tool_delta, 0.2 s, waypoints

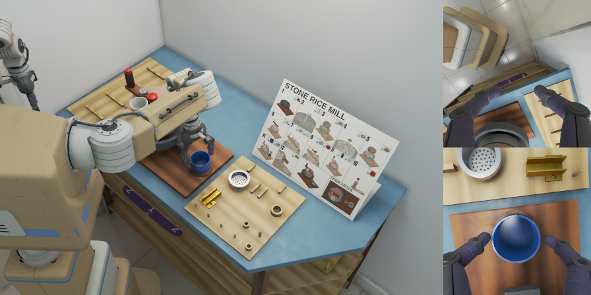R -75 1167 932, 13 98 -17, -78 0 -63, 80, tips 0 -48 146, 0 48 146. L -588 975 989, 0 100 0, -45 0 89, 50, tips 0 34 146, 0 -33 147. Base. Camera 1229, 0 77 64, 100 0 0

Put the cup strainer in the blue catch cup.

R513498480499498504506t500497500i500503500 L500500500500500500501t500500500i500500500 B500500500
